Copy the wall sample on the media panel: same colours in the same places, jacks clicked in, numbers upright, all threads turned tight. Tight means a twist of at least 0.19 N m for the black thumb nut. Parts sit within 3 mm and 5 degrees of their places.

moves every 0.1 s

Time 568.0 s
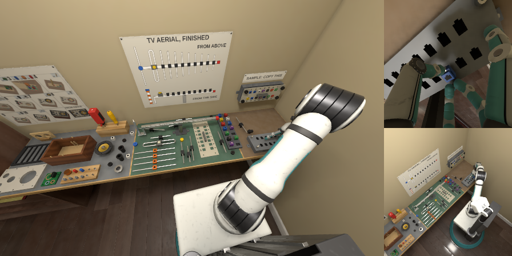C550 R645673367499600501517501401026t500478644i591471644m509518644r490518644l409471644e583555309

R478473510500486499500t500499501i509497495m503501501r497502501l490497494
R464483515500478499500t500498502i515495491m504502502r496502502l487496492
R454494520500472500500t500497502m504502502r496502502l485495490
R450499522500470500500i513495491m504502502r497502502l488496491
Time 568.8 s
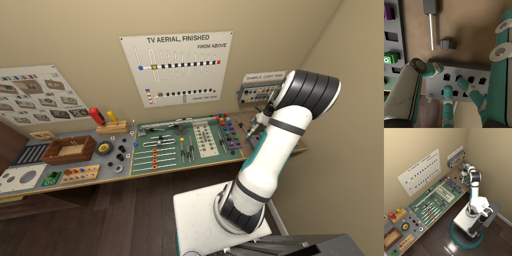C550 R607668385500600501583500445035t500474647i610464632m515521647r486521647l388464630e566548311

R451505522500469501500i504499496
R451507522500469501500
R451507522500470500500i503499497
R454506520500472500500
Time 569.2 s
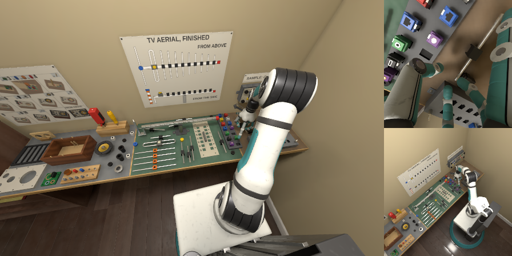C550 R586671395500600500599500488035t500474647i611464631m515521647r485521647l388464630e558548316

R458505518500474500500
R469504514500480500500l499499499
R480503509500487501500
R491501503501494501500
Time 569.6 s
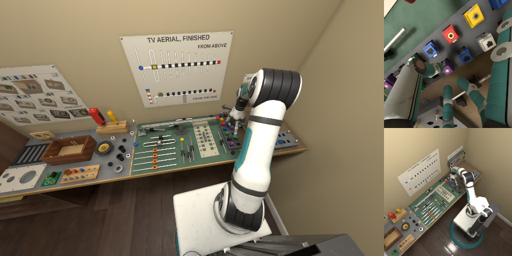C550 R575673400500600500599500514035t500474647i611464631m515521647r485521647l387463629e553550321

hold
R500499499
hold
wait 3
R501499499
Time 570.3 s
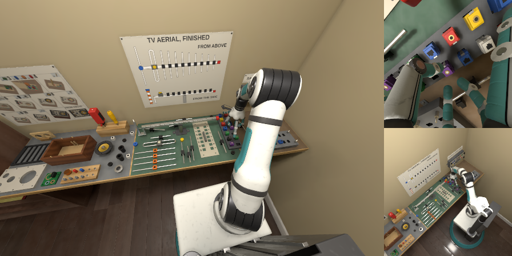C550 R574673401500600501599500515035t500474647i611464631m515521647r485521647l387463629e553550321

hold
hold
hold
R500507499
R500515499499499500500
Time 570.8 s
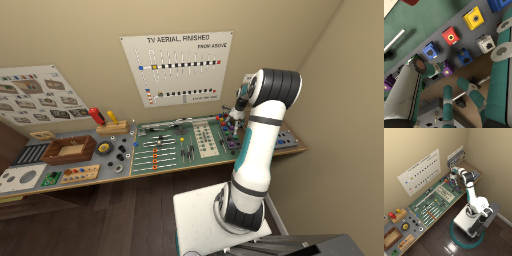C550 R574673401500600501599500515035t500474647i611464631m515521647r485521647l387463629e553551321

R500518499
R500516499t500502500i502499498m499499500r501499500
R500509499t500506500m497496500r503496500
Rr504495500
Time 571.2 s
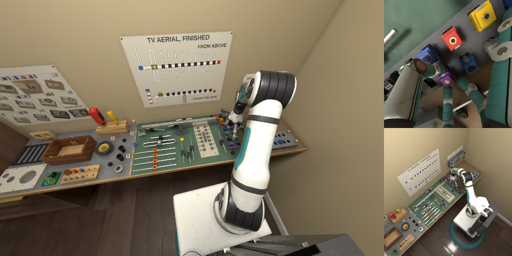C550 R574681400500600499599500516032t500476647i612464630m514520647r486520647l387463629e554554324

Rt500505500m497496500
Rt500503500m497496500r503496500
Rt500509495i500500499m495494496r505494496l501501501
Rt500524484i498501502m487482487r513482487l503501503
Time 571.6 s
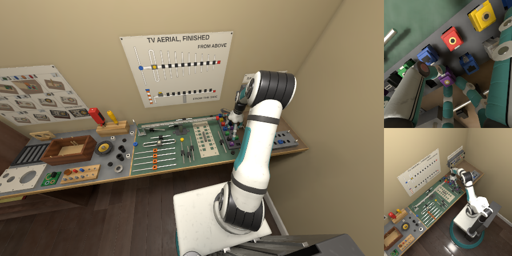C550 R574681401500600500599500516025t500479647i612464630m512517647r488517647l387463629e554554324

Rt500536471i495502505m481473476r519473476l506502505
R500498499t500535471i494502505m482472476r518473476l506502505
R501491499t500536469i493502506m485471475r516471475l506502505
R501481499t500536469i494502505m485470475r515470475l506502505
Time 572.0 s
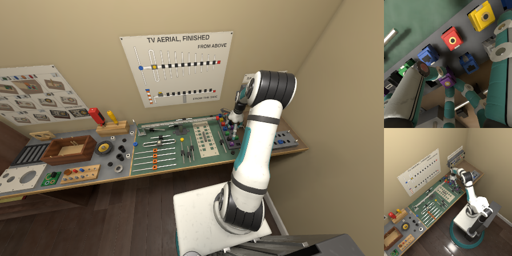C550 R574680401500600500599500516020t500482645i606466635m508516645r493516645l393465634e554553324

R503470498i494502505r514469475l506502505
R507463496500503500500i496501503m486470475l506502504
R523470491500516500500m486469475r513469475l506502504
R538482486500530500500
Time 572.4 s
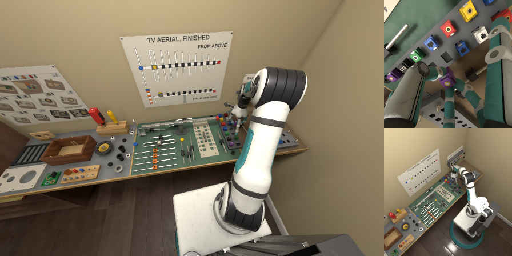C550 R579666399500600500600500506019t500482645i600467640m508516645r493516645l401468640e554548317

R547493483500536500500m487469475l505502503
R549498482500536500500
R550499481500536500500r512468475
R550499481500536500500m488469476l503501502
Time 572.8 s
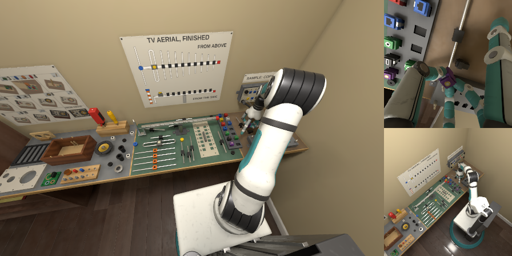C550 R600665392499600500588501453019t500482645i600468640m508516645r492516645l405469643e562548314

R549500481500536499500
R549500482499536499500
R549499482500536499500m489468476r511468476
R548500482500535500500l500500499
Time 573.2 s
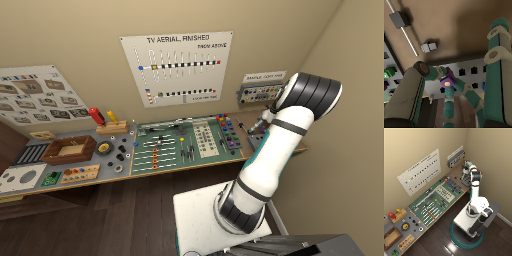C550 R621665384500600500551500414019t500482645i600468640m508516645r492516645l407470644e571550312

R542502483500531500500
R534507486500525499500m490468477r510468477
R520511492500514499500l503501501
R506514497500505499500
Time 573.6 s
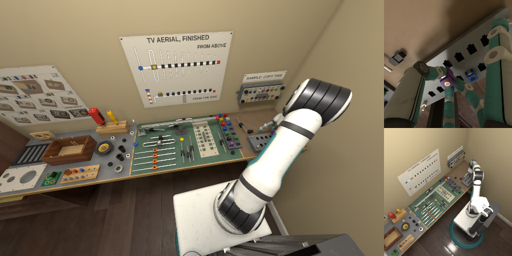C550 R636668379499600500516500401019t500482645i600468640m508516645r492516645l408470644e578554312

R499508500
R498502499m491468477r509468477
hold
hold
Rm492468477r508468477
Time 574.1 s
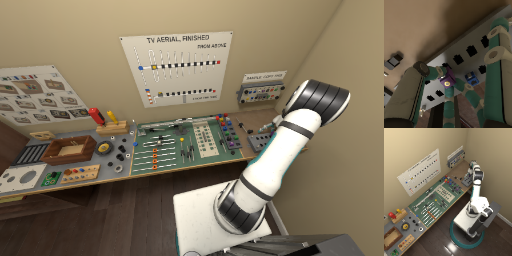C550 R636671379500600500516500401019t500482645i600468640m508515645r492515645l410471645e579555313

hold
Rt500537468m493468477r507467477
R498499499
hold
Rm494468478r506468478
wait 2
R500502500499500502500
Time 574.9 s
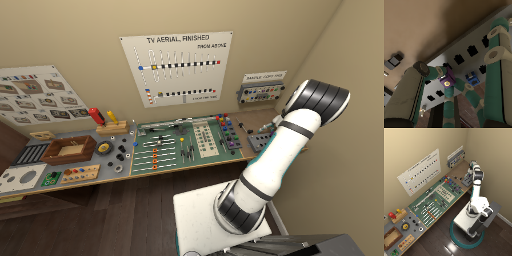C550 R636671379500600500516500401019t500482645i600468640m508515645r492515645l410471645e578555313

R500506501499501503500m495468478r505467478
R500508500
R499507499
R499509499m496468479r504467479
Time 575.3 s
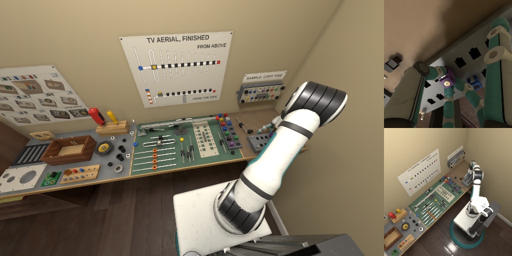C550 R636674379497600499515499401019t500481645i600468640m508515645r491515645l410471645e580557315

R499512499
R499515499
R499517500
R499513500m497467479r503467479
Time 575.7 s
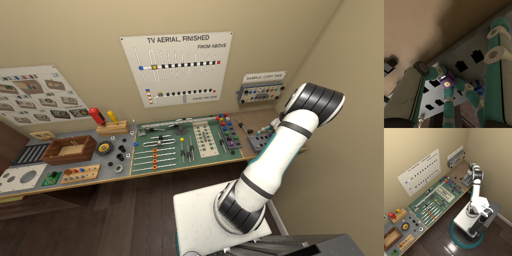C550 R636678379498600499515500401019t500482645i600468640m508515645r491515645l410471645e582559316

Rt500536469m482472475r518472474
hold
hold
R500513499
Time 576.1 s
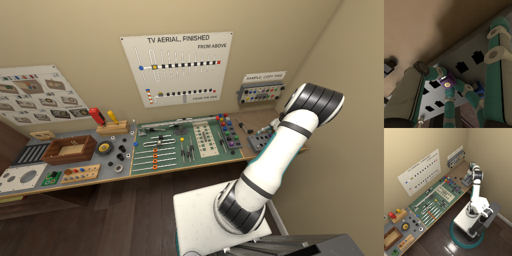C550 R636679380498600500515500401019t500483644i600468640m507516644r493516644l410471645e582559317

R500515499
R499516499
hold
hold
R499508499
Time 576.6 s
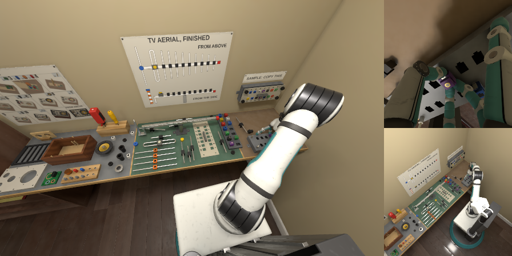C550 R636679380498600500515500401019t500483644i600468640m507517644r493516644l410471645e582559317

R499501499t500528479m488477483r513477483
R500499499t500511494m495491495r505491495
Rt500500499m499500500r500499500
R500499499t500499500m500500499r500500499
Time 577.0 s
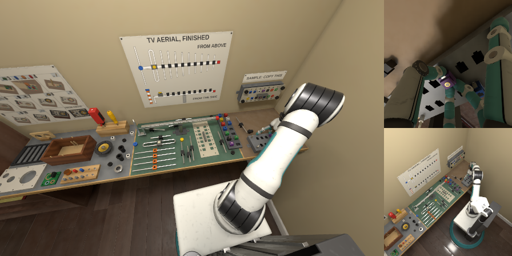C550 R636678379498600499515500401023t500481645i600468640m507518645r492518645l410471645e581559316

R499499499m500500499r500500499
R499498499t500500499m501500499r500500499
R499497499t500499500m501501500r499501500
R500491499t500500499
R498484499t500496502i513496489m506501502r495501502l481494488
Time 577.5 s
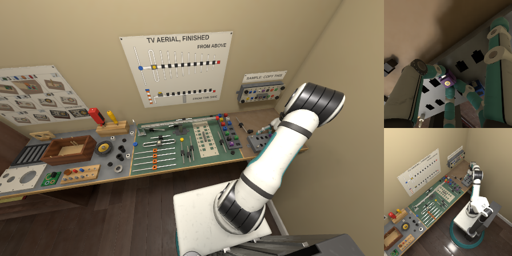C550 R636678379497600499515499401026t500479644i600468640m508519644r491519645l410471645e581558315

R491477498m506500502r495500502l477492484
R481475499500499500500t500501500i510497491m503497500r498497500l482494488
R468483508500498499500t500508496i502499498m497493497r503493497l498499499
R458493517500497499500t500500501i504499496m501500501r499501501l496499497
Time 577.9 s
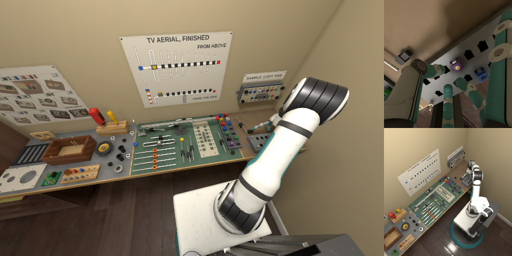C550 R628668381498600499516500401025t500479645i608465634m512517645r488517645l390464632e575553313

R454499522501496499500i502499498
R457501522501497499500r497504502
R466509520501498499500
R477517518t500499500
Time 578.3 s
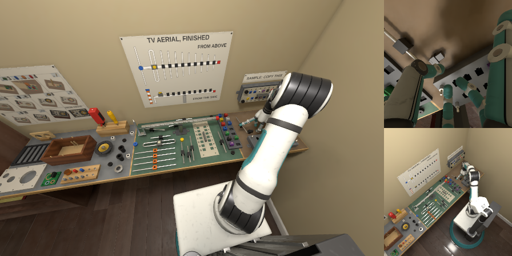C550 R612669389500600500520500402030t500477647i607465634m514519647r486519647l388464630e567551316

R486517513
R492511508
R496504503
hold
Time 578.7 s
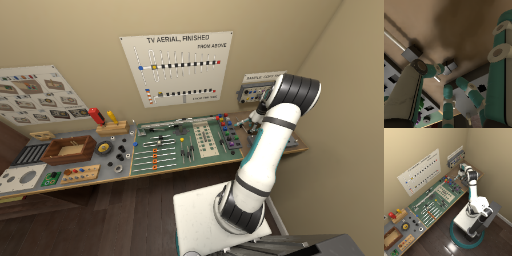C550 R606675394500600500521500402031t500476647i607465634m514519647r486519647l388464630e567554320

R500499499
hold
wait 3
R500500499
hold
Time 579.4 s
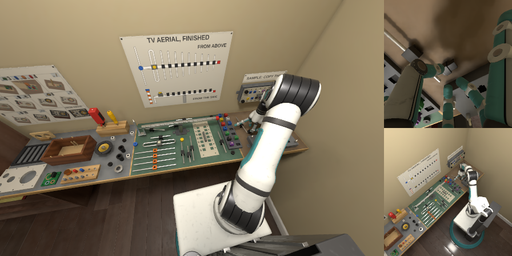C550 R606676395500600500521500402031t500476647i607465634m514519647r486519647l388464630e567555320

R500499499
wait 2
R500506499500501500500
R500514499499503500500
R499517499
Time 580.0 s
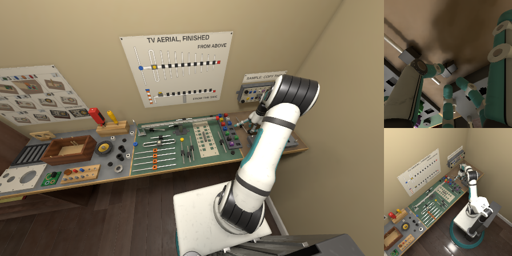C550 R607679395500600500519500402031t500476647i607465634m514519647r486519647l388464630e568556322

R499515500
R500513499
R500511499501500500500t500502500i506498495m499499500r501498500
R500506499t500505500m497496500r503496500
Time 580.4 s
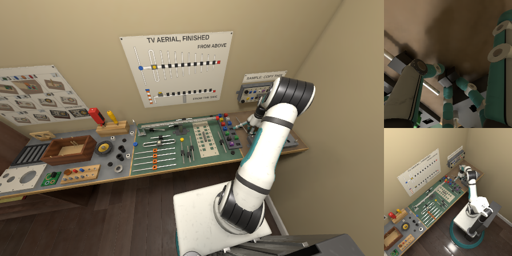C550 R606684395500600499518499402031t500476647i607465634m514519647r486519647l388464630e569559324

Rr503496500
Rt500505500m497496500r503496500
Rt500505500m497496500r503495500
Rt500502499m499499499r501498499
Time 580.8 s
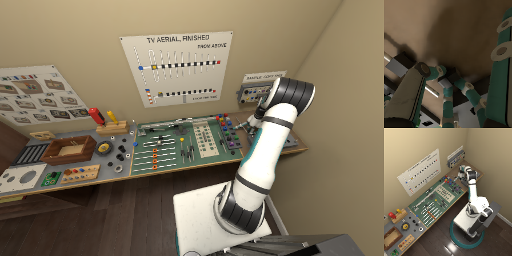C550 R606686395500600500518500402022t500481647i611464631m511515647r489516648l388464630e569559324

Rt500505496i500500499m497496497r503495496l501500501
Rt500509494i497501503m495494495r505492494l505501504
Rt500511494i494502505m495493495r506491494l507502506
R499493499t500510495i494502505m496494496
